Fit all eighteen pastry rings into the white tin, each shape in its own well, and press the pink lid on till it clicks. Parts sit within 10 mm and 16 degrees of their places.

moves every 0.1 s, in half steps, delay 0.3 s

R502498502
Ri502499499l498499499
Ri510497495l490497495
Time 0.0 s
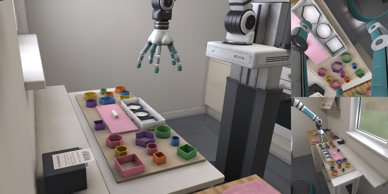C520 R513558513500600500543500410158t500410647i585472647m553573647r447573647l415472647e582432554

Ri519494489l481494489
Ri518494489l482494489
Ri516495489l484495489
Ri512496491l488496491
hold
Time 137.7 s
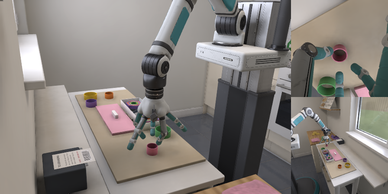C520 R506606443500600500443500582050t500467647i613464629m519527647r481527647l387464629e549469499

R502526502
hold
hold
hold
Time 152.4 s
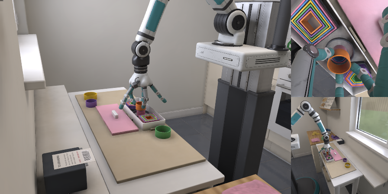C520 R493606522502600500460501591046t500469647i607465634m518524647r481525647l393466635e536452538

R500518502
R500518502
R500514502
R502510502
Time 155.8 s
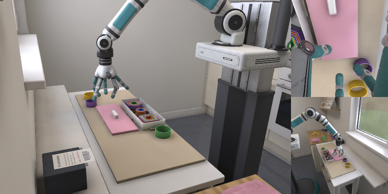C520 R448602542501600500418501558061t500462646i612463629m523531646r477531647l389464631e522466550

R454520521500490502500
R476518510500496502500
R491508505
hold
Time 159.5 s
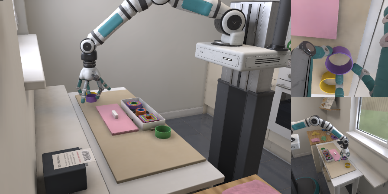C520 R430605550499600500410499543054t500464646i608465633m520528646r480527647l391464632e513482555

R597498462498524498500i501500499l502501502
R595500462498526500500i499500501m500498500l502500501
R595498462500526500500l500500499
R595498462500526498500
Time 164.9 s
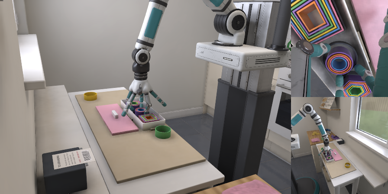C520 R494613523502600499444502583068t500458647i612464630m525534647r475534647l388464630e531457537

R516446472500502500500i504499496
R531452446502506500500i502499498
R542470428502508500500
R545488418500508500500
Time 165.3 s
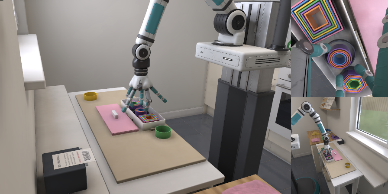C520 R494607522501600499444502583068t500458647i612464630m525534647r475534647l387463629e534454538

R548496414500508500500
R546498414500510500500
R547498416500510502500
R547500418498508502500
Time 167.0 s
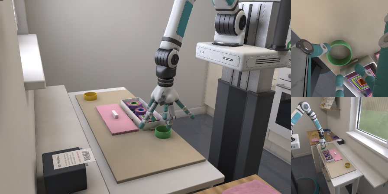C520 R517606477500600500457500590068t500458647i613463629m525534647r475534647l387463629e551454512

R502518502
hold
hold
hold
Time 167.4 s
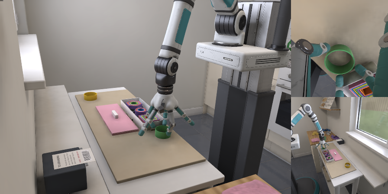C520 R517613476500600500457500590070t500457647i613463629m525535647r475535647l387463629e548459509

Rt500502500m499498500r502498500
Rt500506500m497496500r504495500
Rm497496500
Rt500506500m497496500r503495500
Rt500501500m497496500r501499500
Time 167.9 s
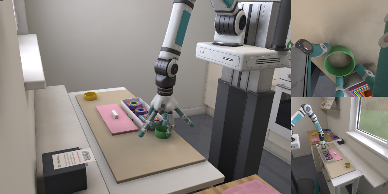C520 R517614476500600500457500590068t500458647i613463629m525534647r475534647l387463629e547460508

Rt500503499i499500501m499498499r502497499l501500500
R502494502i498501502l502500501
R502472502i497501502m499499499l502501502
R499446506i498501502
R491426519500504500500i497501502
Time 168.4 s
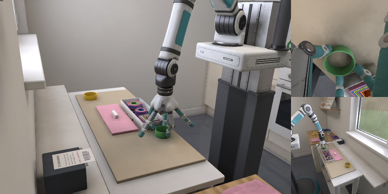C520 R517614476500600500457500590061t500462647i613463629m523531647r478531647l389464631e548460508

R482424538500506498500i497501503
R468448564500508500500
R458478587500510500500
R453494596500512500500i501500499
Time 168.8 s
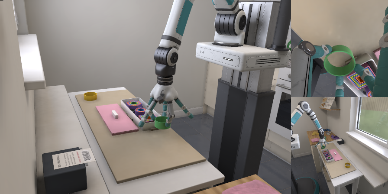C520 R516602479500600500459500591061t500462647i609465632m523531647r478531647l391465633e551452513

R451498596500512500500
R453500596502512500500
R453500596502512500500
R454502590500510500500
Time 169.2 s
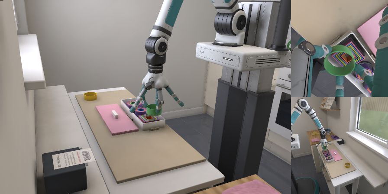C520 R507598497500600499466501594061t500462647i608465634m523531647r478531647l391465633e549447525

R459508581500508502500
R471520558502506502500
R485526532
R496518514
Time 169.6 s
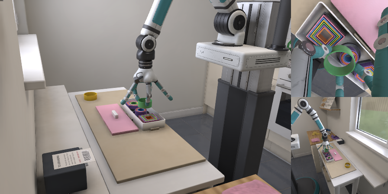C520 R497598516501600499474501596061t500462647i607466635m523531647r478531647l391465633e543447536

hold
hold
hold
R500506500
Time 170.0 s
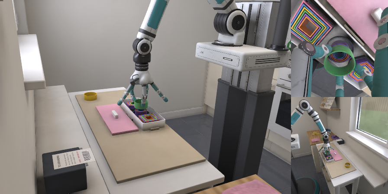C520 R494603523500600500476500597061t500462647i607466635m523531647r478531647l391465633e538450539

R498512498500500498500
R500512500
R500512502
R502514502
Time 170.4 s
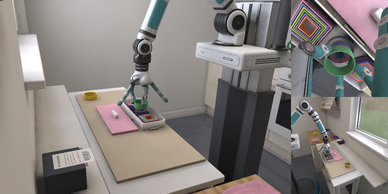C520 R494604523500600500476500597061t500462647i607466635m523531647r478531647l391465633e538450539

R502516500
R502516500
R502518502
R502518502
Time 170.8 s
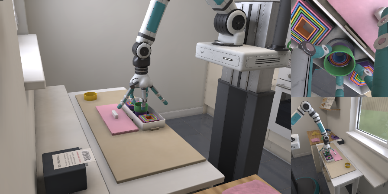C520 R494607522501600500476500597061t500462647i607466635m523531647r478531647l391465633e536452538

R500518502
R502514502
R500508502
R500504502
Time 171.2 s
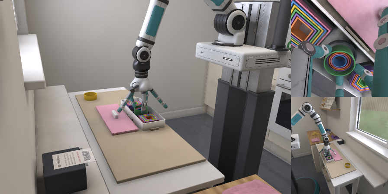C520 R494611522501600500476500597061t500462647i607466635m523531647r478531647l391465633e533455537

hold
hold
hold
Rt500501500i501499499m499500500r501499500l500499500
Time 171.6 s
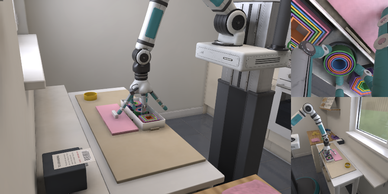C520 R494613522501600500476500597061t500462647i607466635m523531647r478531647l391465633e532457536

Rt500501500i501500500m500499500r500499500l499500500
Rt500499500m500501500r500501500
Rm501501500r499501500
Rt500499500i499500501
Rt500498500i500499500m501501500r499501500
Rt500496500i500500501m502503500r498503500
Ri502499498l498499498
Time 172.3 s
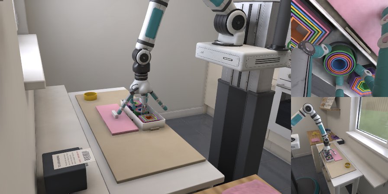C520 R494613522501600500476500597064t500460647i607466635m524532647r477533648l391465633e532457536

Ri504499496r498502499l497499497
Ri505498495
R502484502t500500499i504499496r500500499l497498497
R502460502i503499497m499500500l496498496
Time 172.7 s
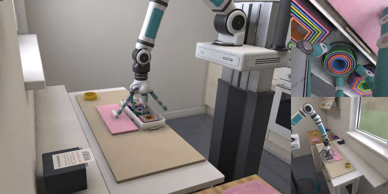C520 R494613522501600500476500597070t500457647i607465634m526535647r475535648l391465633e532457536

R484446514498498500500
R458448534498492500500
R433462552500488500500
R422482561500484500500i501500500
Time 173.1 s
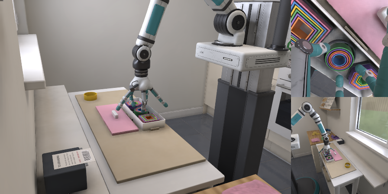C520 R493608523501600500475500597071t500457646i612464630m526535647r475535647l389464631e534454537

R419496564500482500500
R417498564500480500500
R417498564502480500500
R419498562502480502500
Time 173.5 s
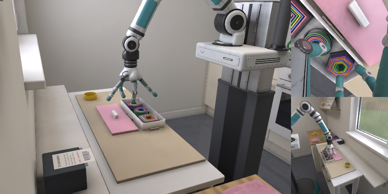C520 R479602534501600499466501594071t500457646i613463629m525535647r475535647l388464630e533453545

R419498562500480502500
R419498564500478502500
R417500564500478502500
R417498562502480502500
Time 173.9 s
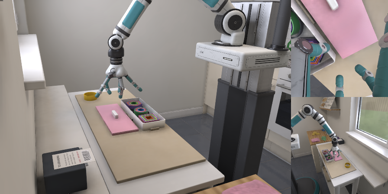C520 R463602546501600500454501589071t500457646i613463629m525535647r475535647l388464630e526459552

R419498562502482502500
R419498562500482502500
R422500561500484500500
R427504555502486500500
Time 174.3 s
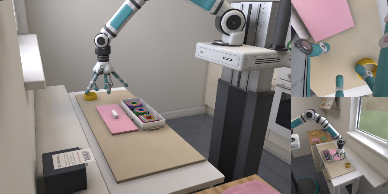C520 R443602561500600500439500579071t500457646i613463629m525535647r475535647l388464630e519469560

R441512543502490502500
R461518530
R481516515500498502500
hold
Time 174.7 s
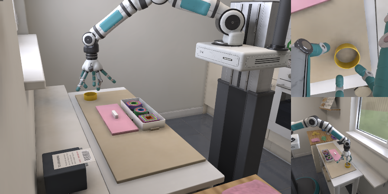C520 R426603574501600500430501571071t500457646i613463629m525535647r475535647l388464630e513484566

R502500500
hold
hold
hold
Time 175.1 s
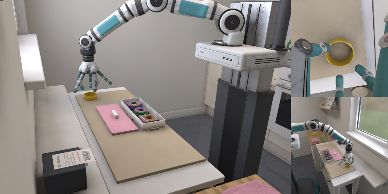C520 R422606577500600500429501570071t500457646i613463629m525535647r475535647l388464630e510492568

hold
R502496498
R503496496
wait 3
R502506498t500496500m503503500r498503500
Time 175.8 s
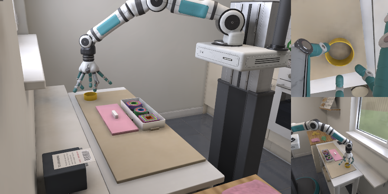C520 R422605577500600500429500570071t500457646i613463629m525535647r475535647l388464630e510492568

R502514498t500494500m504504500r496505500
R502518498
R500518498t500498500
R502518498
R504518499
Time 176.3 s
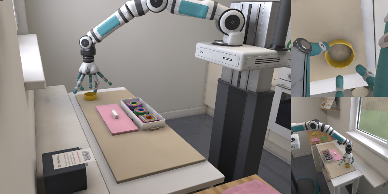C520 R422607577500600500429500570077t500453646i613463629m527537647r473537647l388464630e510493568

R502516500
R502516500
R502510500
hold
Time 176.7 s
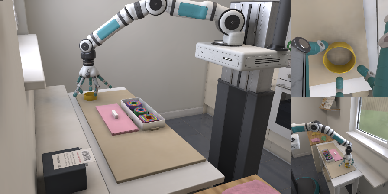C520 R422612576500600500429500570082t500451646i613463629m529539647r471540647l388464630e509496568

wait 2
Rt500503500m497497500r502497500l499500499
Rt500505500m497496500r503496500
Rm497495500r503496500
Rt500505500m497495500r503496500
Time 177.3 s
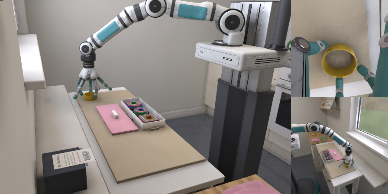C520 R422614576500600500429500570082t500451646i613463629m529539647r471540647l388464630e509499568

Rt500504500m496495500r503496500
Rt500501500m499499499r503496500
Rt500502500m498498499r501499500
Ri498500502l500500499
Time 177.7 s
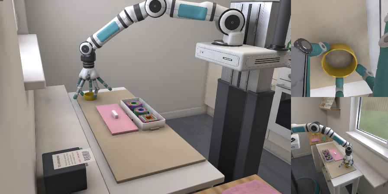C520 R422614576500600500429500570071t500456646i613463629m526535647r474536647l389464631e509499568

R502482498i497501502l501500500
R502456500i497501502
R511432494500502500500t500502499i498501502l499500499
R529420482500506500500i497501502r501499499
R550432463500512500500
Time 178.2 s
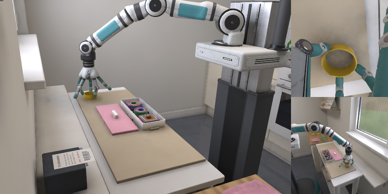C520 R422612576500600500429500570070t500457647i610464632m525534647r475535647l393465634e509498568

R573462447500516500500
R587488439500518498500
R589496435500520498500
R591498435500520500500
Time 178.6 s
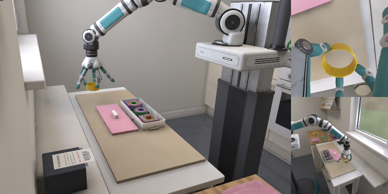C520 R429598571499600500433500575070t500457646i607465634m525534647r475535646l394466635e514481566

R591498435500522500500
R591498435498522498500
R589498437498522498500
R589498437500522500500
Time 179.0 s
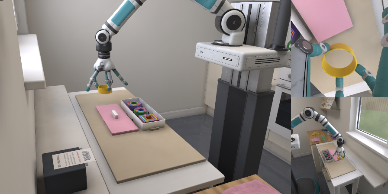C520 R448597557499600500445499584070t500457646i606466634m525534647r475535646l394466635e522465559

R589498437500522500500i500500501m500497500
R591498437498520498500
R591498437498518498500
R587502439500516500500
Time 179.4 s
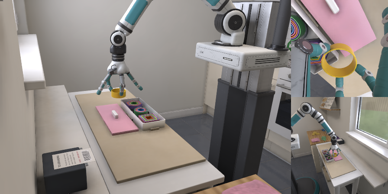C520 R467597542499600500460499592070t500457646i607465634m525534647r475535646l394466635e530456552

R582506442500514500500i500500499m498498499r500499500
R566514454498510498500
R541524472
R520524489
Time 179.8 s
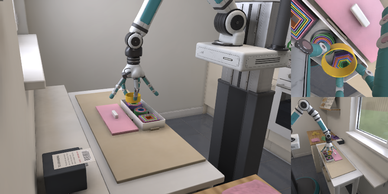C520 R486598528499600500473499596070t500457646i607465635m526534647r475535646l394466635e537449544

R507512497
hold
hold
hold
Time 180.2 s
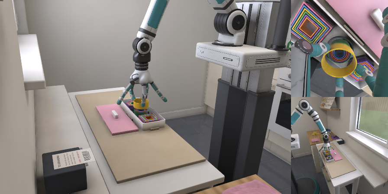C520 R494602522500600500476500597070t500457646i607465634m525534647r474535646l394466635e539449539

R502498502
hold
R501498504
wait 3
R500506502500500502500
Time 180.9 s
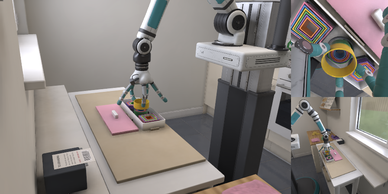C520 R494602522500600500476500597070t500457646i607465633m525534647r474535646l394466635e538449539

R497514504
R499516504
R500514502
R502514500
R502514500
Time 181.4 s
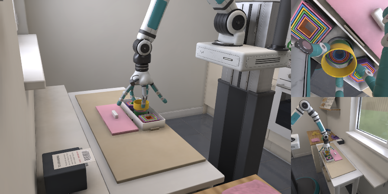C520 R494603523500600500476500597070t500457646i607465633m525534647r474535646l394466635e537451539

R502516502
R502518502
R502518502
R500518502
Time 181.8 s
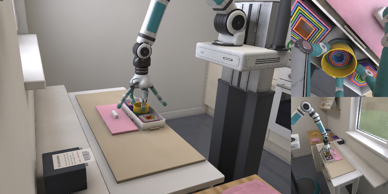C520 R493607523500600500476500597070t500457646i607465633m525534647r474535646l394466635e535453538

R502516502
R502510502
hold
hold
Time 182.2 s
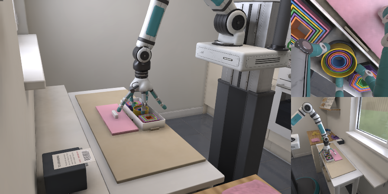C520 R493612523500600500476500597070t500457646i607465633m525534647r474535646l394466635e533456537

hold
Rt500501500m499499500l498499499
Rt500501500m500500501r500499500l499500500
Rt500499500m500501500r500501500
Rt500499500m501501500r499501500
